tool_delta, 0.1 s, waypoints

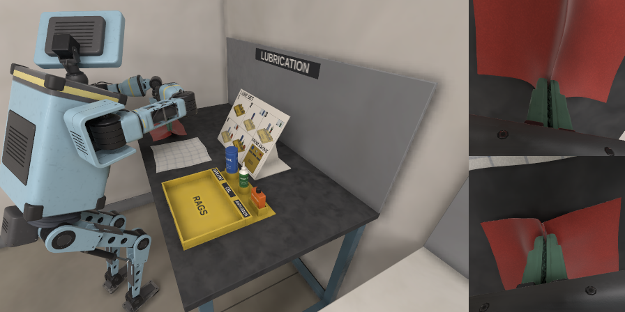R -379 583 1224, -1 100 0, -89 -1 -45, 2. L -473 580 1406, -2 100 -1, -90 -2 -44, 2. Base. Camera 629, -1 53 84, 100 1 0

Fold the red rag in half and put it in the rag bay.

R504498497501499500498 L504501497501500500498 B500500500
